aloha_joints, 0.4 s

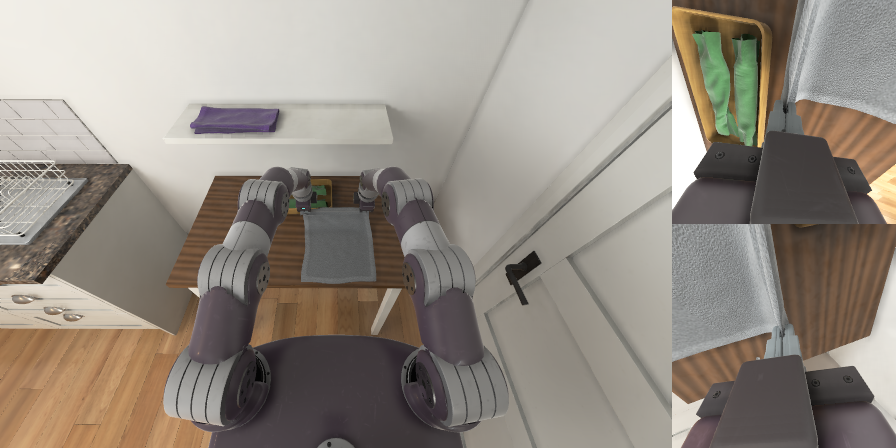R joints -8 64 12 53 -3 33 -80, 662 -107 118, 30 2 -95, 95 1 30, 5. L joints -8 65 11 52 -2 35 -81, 662 114 116, 28 -2 -96, -96 0 -28, 5. Torso joints 817. Base. Head 0 52. Camera 20 0 846, 61 0 -79, 0 -100 0
[-0.133, 1.138, 0.185, 0.915, -0.039, 0.615, -1.416, 0.06, -0.146, 1.110, 0.211, 0.933, -0.046, 0.578, -1.402, 0.05, 0.817, 0.000, 0.000, 0.000, 0.001, 0.908]

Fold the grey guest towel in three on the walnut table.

[-0.140, 1.117, 0.202, 0.950, -0.040, 0.625, -1.402, 0.04, -0.144, 1.091, 0.225, 0.965, -0.047, 0.599, -1.397, 0.03, 0.817, 0.000, 0.000, 0.000, 0.001, 0.908]
